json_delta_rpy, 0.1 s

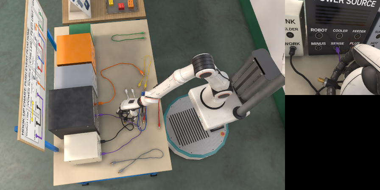R 656 -72 83, 25 34 -91, 77 -64 -3, 4, tips 25 47 155, 26 82 157, 9 64 89, -15 61 80, -31 59 72. Base. Camera 744 395 1683, -15 -35 -93, -94 33 3

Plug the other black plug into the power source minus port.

{"arm": {"position": {"x": 2.2, "y": 0.1, "z": -1.0}, "rotation": {"roll": 0.1, "pitch": -0.2, "yaw": -2.0}, "grip": 0.00}}
